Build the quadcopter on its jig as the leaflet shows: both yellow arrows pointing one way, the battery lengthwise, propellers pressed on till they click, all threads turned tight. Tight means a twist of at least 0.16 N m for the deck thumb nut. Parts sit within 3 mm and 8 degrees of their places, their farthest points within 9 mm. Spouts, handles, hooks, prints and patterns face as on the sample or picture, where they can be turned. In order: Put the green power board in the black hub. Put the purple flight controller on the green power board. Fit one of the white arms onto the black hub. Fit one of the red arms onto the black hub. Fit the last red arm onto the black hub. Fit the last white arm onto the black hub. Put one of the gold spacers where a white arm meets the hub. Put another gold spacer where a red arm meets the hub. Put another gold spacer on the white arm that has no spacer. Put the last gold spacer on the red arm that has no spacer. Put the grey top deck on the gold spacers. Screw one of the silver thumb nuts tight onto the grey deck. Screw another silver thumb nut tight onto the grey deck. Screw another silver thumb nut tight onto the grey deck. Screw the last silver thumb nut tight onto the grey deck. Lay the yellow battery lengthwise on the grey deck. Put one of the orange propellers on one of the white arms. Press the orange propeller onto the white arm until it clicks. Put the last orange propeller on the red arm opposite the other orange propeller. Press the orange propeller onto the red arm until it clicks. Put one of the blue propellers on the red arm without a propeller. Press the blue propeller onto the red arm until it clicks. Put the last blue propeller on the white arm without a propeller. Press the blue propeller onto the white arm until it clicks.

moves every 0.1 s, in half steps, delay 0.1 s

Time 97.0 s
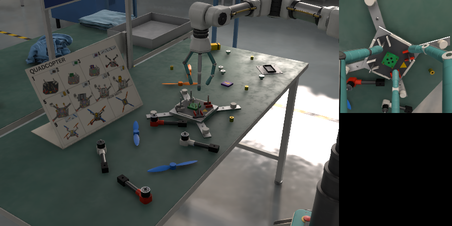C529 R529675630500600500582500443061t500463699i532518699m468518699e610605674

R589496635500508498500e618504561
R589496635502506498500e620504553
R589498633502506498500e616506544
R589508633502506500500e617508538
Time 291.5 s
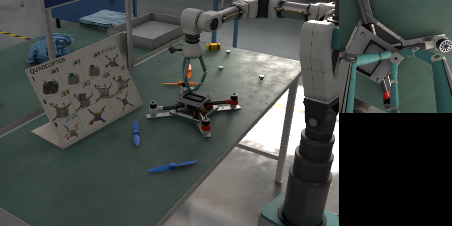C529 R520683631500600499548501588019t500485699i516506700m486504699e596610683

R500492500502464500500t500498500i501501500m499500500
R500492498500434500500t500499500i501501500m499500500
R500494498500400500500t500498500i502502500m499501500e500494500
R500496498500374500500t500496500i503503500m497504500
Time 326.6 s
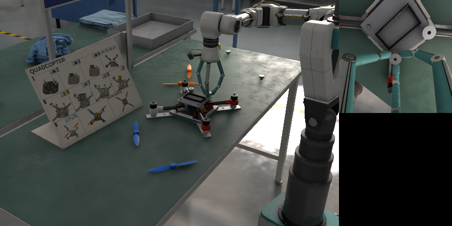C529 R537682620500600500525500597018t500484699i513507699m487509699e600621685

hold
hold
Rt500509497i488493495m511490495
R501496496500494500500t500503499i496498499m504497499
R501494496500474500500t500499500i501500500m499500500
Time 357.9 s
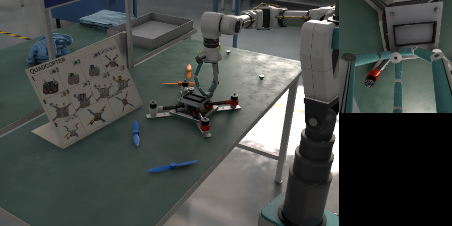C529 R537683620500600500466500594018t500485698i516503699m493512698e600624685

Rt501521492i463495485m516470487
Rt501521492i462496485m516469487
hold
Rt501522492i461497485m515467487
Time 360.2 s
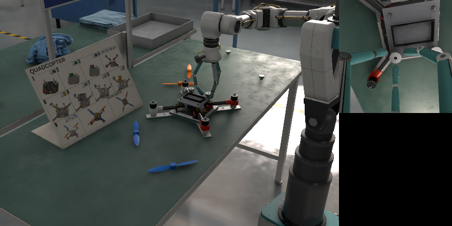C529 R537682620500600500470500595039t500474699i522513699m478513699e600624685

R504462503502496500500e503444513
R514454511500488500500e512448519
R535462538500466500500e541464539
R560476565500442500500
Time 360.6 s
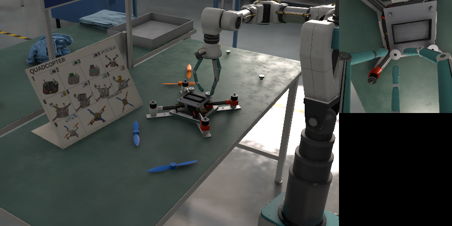C529 R538678621500600500468499595039t500474699i522513699m478513699e600616687

R585490593500418500500
R602494611500404500500
R610498619500396498500
R614498621502392498500
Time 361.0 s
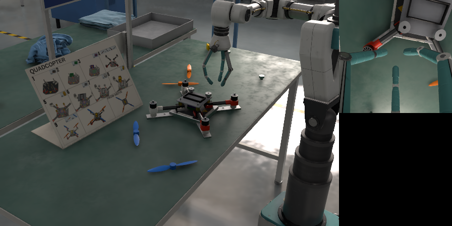C529 R550675634499600500434499575039t500474699i522513699m478513699e615615698

R614498621502390498500
R612498621502390498500
R612498621500390498500
R612498621501390496500
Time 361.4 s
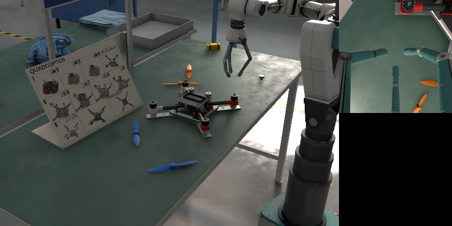C529 R568675655499600500403499522039t500474699i522513699m478513699e642615708

R612498621502390498500e674488507
R612500623502390498500e671486494
R612506621502390498500e667488483
R610518621502392498500e655494472
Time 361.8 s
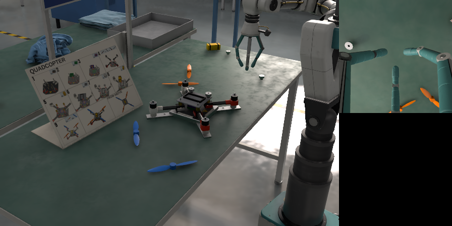C529 R587675676499600500408499461039t500474699i522513699m478513699e671614711

R602540611502400498500
R588556598502412498500
R564554568502436498500
R539538541502460498500
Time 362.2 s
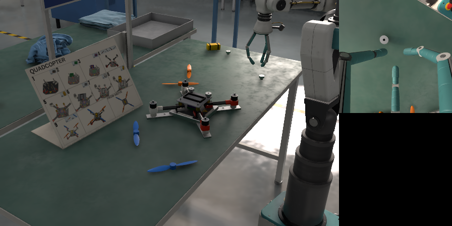C529 R604681695500600500444499417039t500474699i522513699m478513699e695614706

R517520516
hold
R500500498
hold
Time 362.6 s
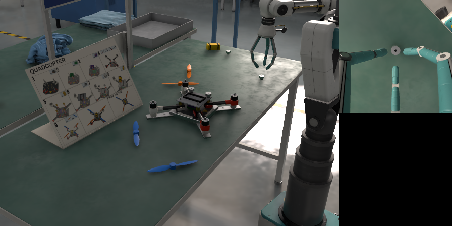C529 R609686701500600500459500409039t500474699i522513699m478513699e700615704

R498498498500500500500
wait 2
R499502496t500499500i501500500m499500500
R499510496
R499526496
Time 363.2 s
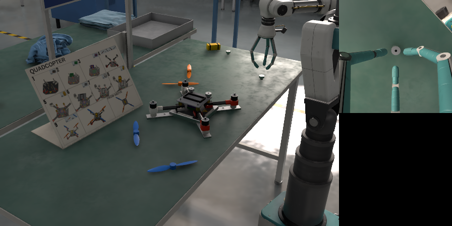C529 R609686701500600500459500409039t500474699i523513699m477513699e700615704

R501542496
R501552496
R500552498
R498544498
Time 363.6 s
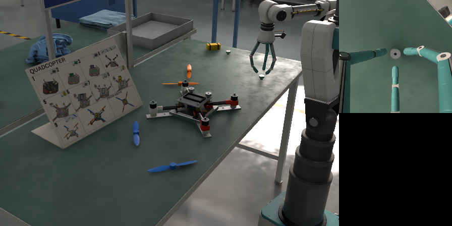C529 R609693701500600500459500409040t500473699i523513699m477513699e700617704

R500532498
R498520498
hold
hold
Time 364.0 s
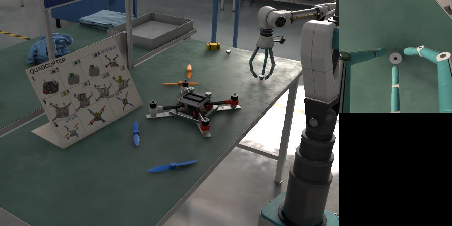C529 R609699701500600500459500409040t500473699i523513699m477513699e700619704

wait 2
Rt500505500i496498500m504498500
hold
R500498498t500505500i496498500
Rt500505500i496498500m503498500
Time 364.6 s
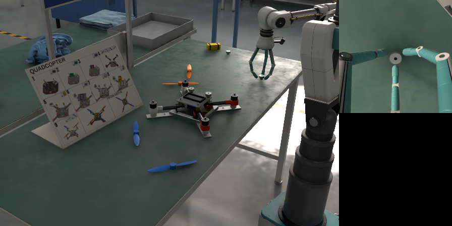C529 R609699701500600500459500409033t500477699i520511699m480512699e700620704

Rt500505500i496498500m503498500
Rt500505500i496498500m503498500
Rt500505500i496498500m503498500
Rt500505500i496498500m503498500
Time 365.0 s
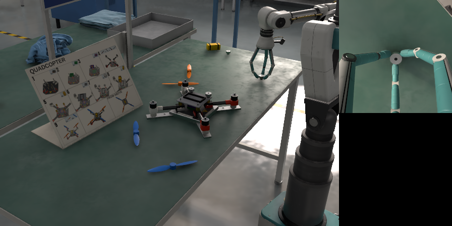C529 R609700701500600500459500409023t500483699i516509699m483509699e700620704

Rt500501500i499499500m500500501
Rt500506498i492494497m508496498
Rt500512495i484490493m516491494
Rt500517493i478487490m521488491
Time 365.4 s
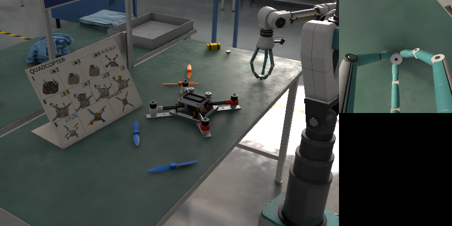C529 R609699701500600500459500409020t500486699i515509700m485509700e700620704

hold
Rt500514495i479486491m519489492
Ri480486491
hold
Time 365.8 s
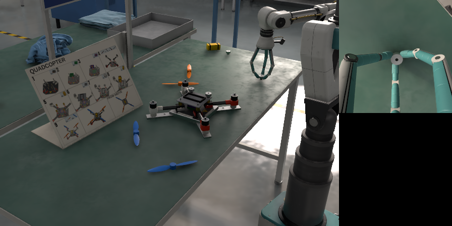C529 R609700701500600500459500409018t500487698i514509699m486508699e700620704

hold
R501488496
R501476496
R498446498i479486491m520490492
R497416495500498500500
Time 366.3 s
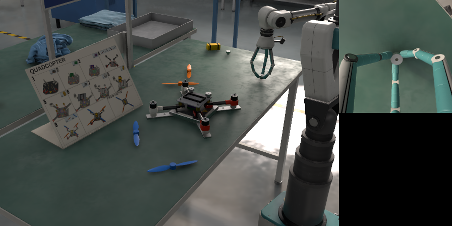C529 R609698701500600500459500409018t500487698i514509699m486508699e700619704

R483390482500486500500e488464508
R464380464500472500500e462462517
R431396437500448500500
R401422414500430500500
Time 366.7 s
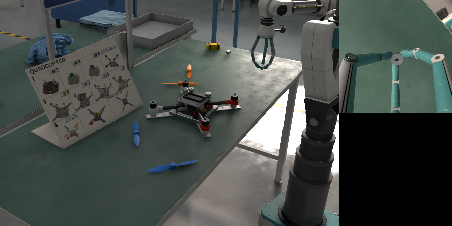C529 R606683699500600500465500406018t500487698i514509699m486508699e698614705

R380456396500414498500
R372476388500408500500
R371492384500404500500e334506513
R371496384500404500500
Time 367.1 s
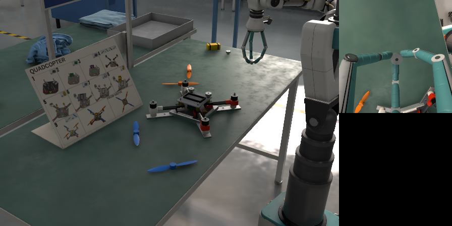C529 R589673684500600500508500400018t500487698i514509699m486508699e675613711

R370498386500404500500
R369498383500404500500
R369498383500404502500
R371498384500404502500
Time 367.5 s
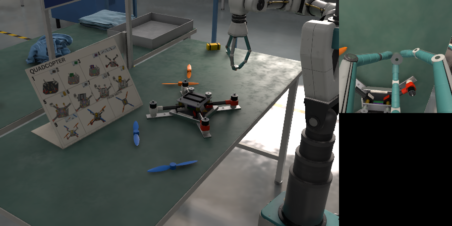C529 R567673665501600500559500420018t500487698i514509699m486508699e645614709

R371498384500404502500e351496441
R370498386500404502500
R370496386500402502500
R371496384500402502500
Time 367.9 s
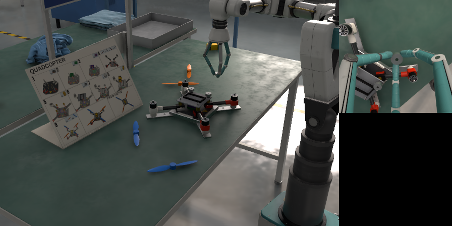C529 R546673646501600500593500463018t500487698i514509699m486508699e618614699

R371498384500402502500
R372498386500404502500t500513496i478487491m520491492
R379498394500410502500
R393498405500420502500
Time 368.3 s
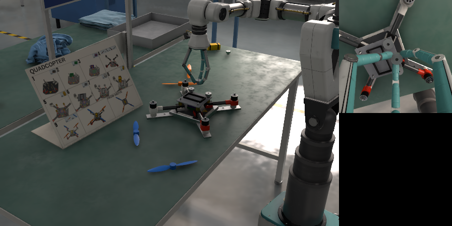C529 R524673627501600500598499518018t500487698i514509699m486509699e596613683

R423504429502442502500
R452510455502464502500
hold
hold
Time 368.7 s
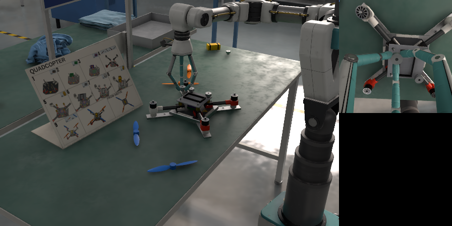C529 R509674614501600500585499553018t500487699i514509699m486509699e583611667

R499500496500498502500
hold
hold
R502498498
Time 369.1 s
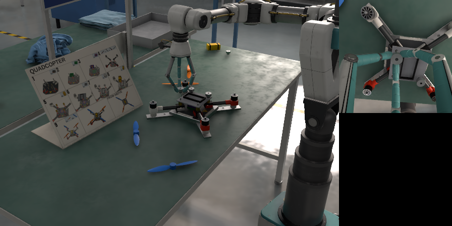C529 R508675613500600500583500555018t500487699i514509699m486509699e583612666

R502500500500496500500
R502502500500490500500
R502508500500484500500
R502516500500484500500
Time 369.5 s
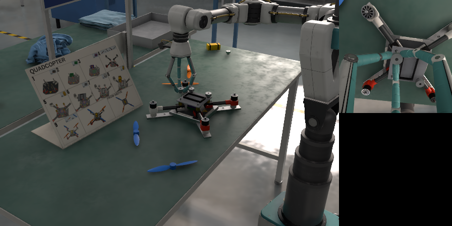C529 R508675614500600500582500558018t500487699i514509699m486509699e583612666

R502522498500488500500
R500526498
R500524498
R500520498e502506500
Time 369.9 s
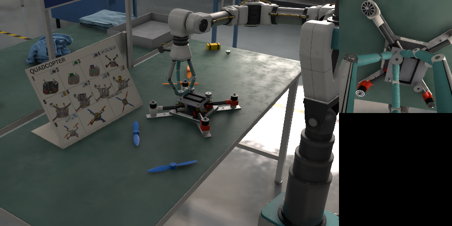C529 R508679614500600500578500563018t500487699i514509699m486509699e583614667

R500514498
R500508498t501512496i477488490m520490492
hold
hold
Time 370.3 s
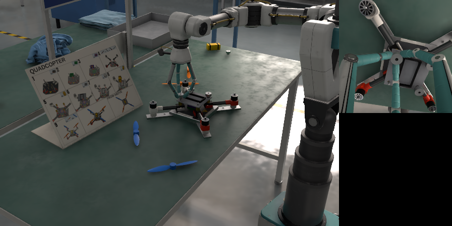C529 R508681614500600500577500563018t500487699i514509699m486509699e583615667

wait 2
R500500498
hold
R500502498
R500502498
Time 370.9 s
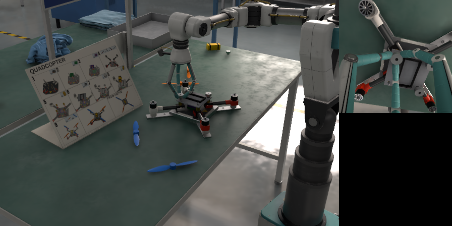C529 R508682614500600500577500563018t500487699i514509699m486508699e583615667

hold
hold
R500500498500522500500
R500500500500550500500
R500500500500588500500
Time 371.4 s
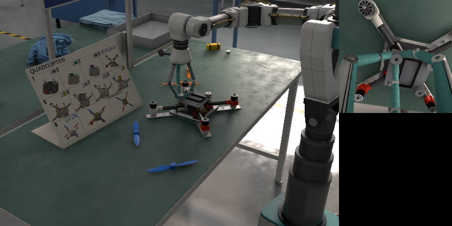C529 R508682614500600500579500561018t500487699i514509699m486508699e584615667

R500500500500616500500
R500500500500636500500e500510500
R500500500500644500500
R502500500500646500500
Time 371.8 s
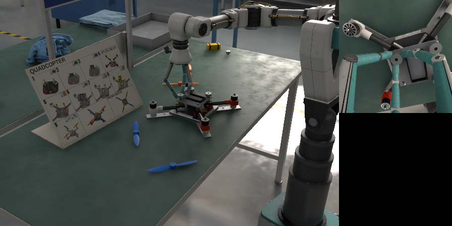C529 R508682614500600500600500508018t500487699i514509699m486508699e584617667

R502500500500648500500
R502500500500648500500
R504498501500648500500
R504498499500646500500e502514498
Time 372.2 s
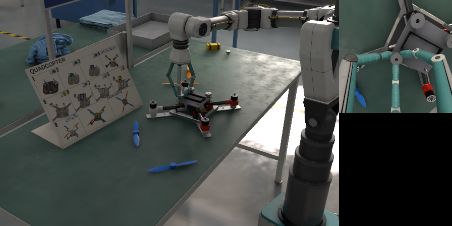C529 R508682615500600500573500431018t500487699i514509699m486508699e584619667

R504498499500646500500
R504498499500648500500
R505498497500648500500
R503498496500648500500e500494502
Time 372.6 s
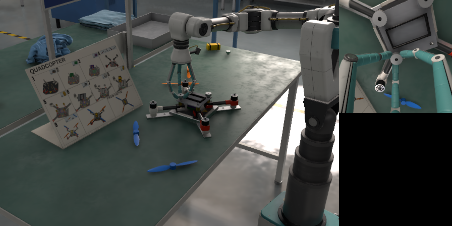C529 R509682615500600500498500400018t500487699i514509699m486508699e584622666

R503498496500648500500e499484504
R503498496500648500500t501512496i478487490
R503498495500648500500
R503498495500646500500
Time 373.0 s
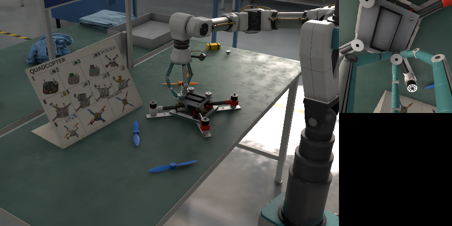C529 R509682615500600500424500435018t500487699i514508699m486508699e584621667

R501498494500646500500e498492500
R501498494500646500500e499484504
R501498496500648500500
R499498496500648500500
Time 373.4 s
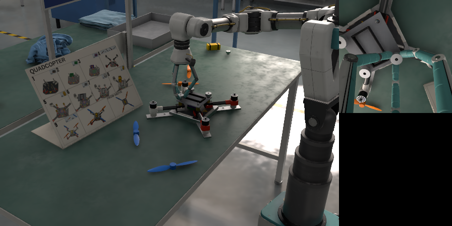C529 R509682614500600500401500513018t500487699i514508699m486508699e584621666

R499496496500648500500e499514494
R499496496500648500500e498498498
R499496496500648502500e500484502
R498496498500648500500
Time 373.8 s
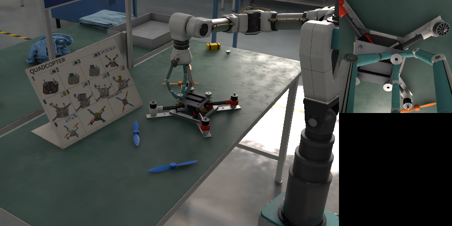C529 R509682614500600500444500583018t500486699i514508699m487509699e584622666

R498496498500644500500
R498498498500624500500e499508496
R498496498500598500500
R498496498500560500500
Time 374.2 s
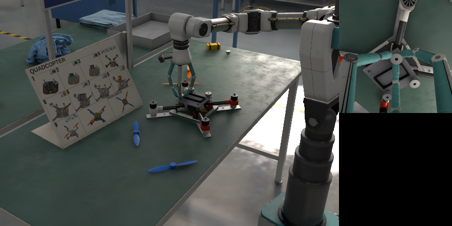C529 R509682614500600500521500598018t500486699i515508699m487509699e584622666

hold
hold
hold
hold
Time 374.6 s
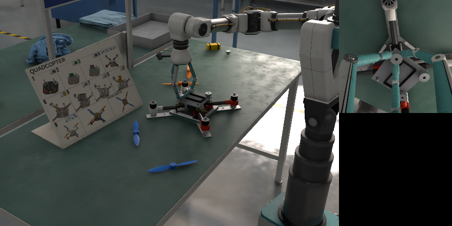C529 R508682614500600500546500589018t500486699i514508699m486509699e584622665

Rt501510497i483491493m515492494
R500496498500494500500t500503499i494497498m505497498
R500494500500474500500t500499500i501500500m499500500
R502494500500448500500t500499500i501500500m499501500
R502494500502412502500t500498500i501500500m499501500
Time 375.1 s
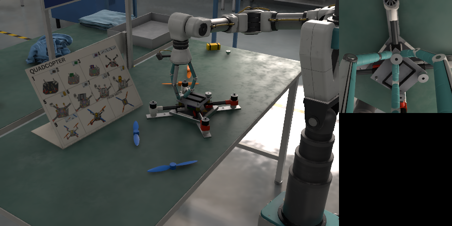C529 R508682614500600500539500592021t500485699i516509699m484509699e584622665

R502496500502384502500t500498500i502501500m499502500
R502496500500364500500t500496500i503502500m498502500e501480506
R502498498500356500500i502501500m499501500
R502498498500354500500
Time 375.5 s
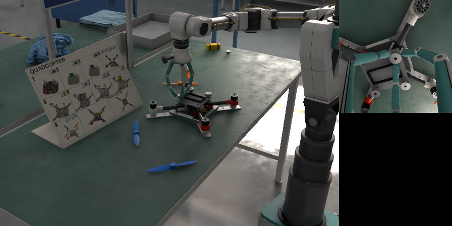C529 R509681614500600500476500597028t500481699i518511699m482511699e584620666

R501500496500352500500t500498500m499500500
R500498498502352500500e498484502
R500498498502352500500
R500496498500352500500i501501500
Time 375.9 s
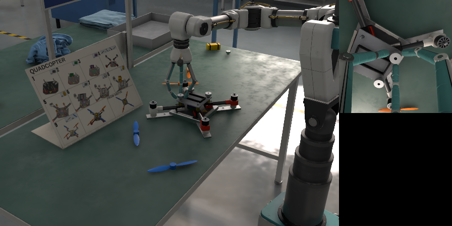C529 R509681614500600500411500546030t500478699i519511699m482511699e584618667

R500498498500352500500
R500498498500354500500e498488500
R500500498502354500500
R500498498502354500500m499500500
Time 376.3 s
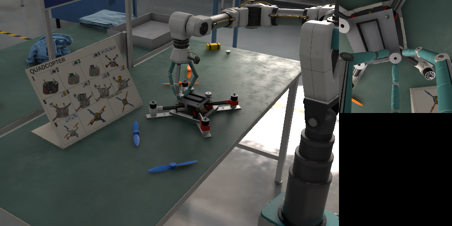C529 R509681614500600500406499465031t500478699i520511700m481511699e584616668

R500498498502352500500
R500498498500352500500t500499500e498488500
R500498498500352500500
R500498498500352500500
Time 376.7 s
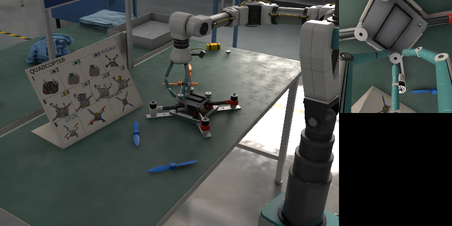C529 R509681614500600500464500407032t500478699i520511700m481511699e584614668

R500498498502352500500
R500498498502352500500
R501498496502354500500e500490500
R503498496500354500500
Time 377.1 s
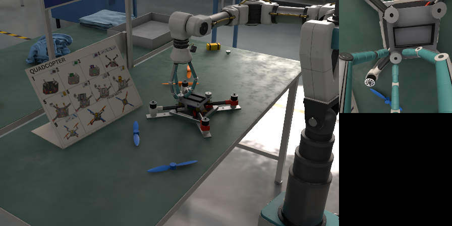C529 R509681614500600500545500411032t500477699i520511700m481511699e584613668

R500498498500356500500
R500502498500376500500
R500504498500402500500
R501504496500440500500
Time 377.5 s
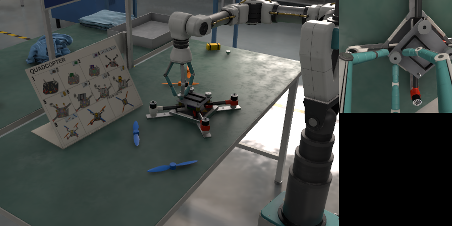C529 R509681614500600500595500468032t500477699i520511700m481511699e584612668

hold
hold
hold
R500498498502498500500i500499500
